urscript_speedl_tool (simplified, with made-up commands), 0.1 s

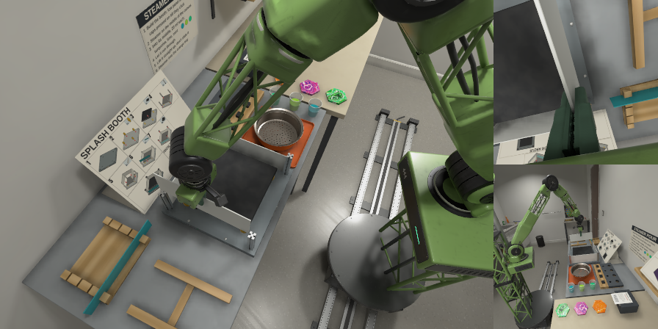R -114 723 333, -3 100 1, -44 -1 -90, 2. Base. Camera 938, 1 84 54, 100 -2 0

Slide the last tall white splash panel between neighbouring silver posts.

speedl(in_tool([0.005, -0.002, 0.012, -0.01, -0.02, -0.04]), a=5)
rq_move(255)
set_base([0.000, 0.000, 0.00])
